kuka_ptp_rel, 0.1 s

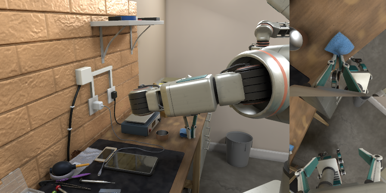R joints 125 46 -101 114 -105 111 -149, 486 -232 252, 0 0 -100, 0 -100 0, 144. L joints 79 46 -83 116 -136 104 28, 485 205 18, -1 -7 -100, -15 -99 7, 10. Torso joints 217. Camera -417 860 560, 87 -39 -29, -42 -91 -3

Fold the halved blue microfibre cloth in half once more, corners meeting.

R: PTP_REL {A1 0.00, A2 0.05, A3 0.00, A4 0.03, A5 0.00, A6 0.00, A7 -0.01}
L: PTP_REL {A1 1.08, A2 0.08, A3 0.08, A4 1.14, A5 -0.10, A6 1.50, A7 1.09}
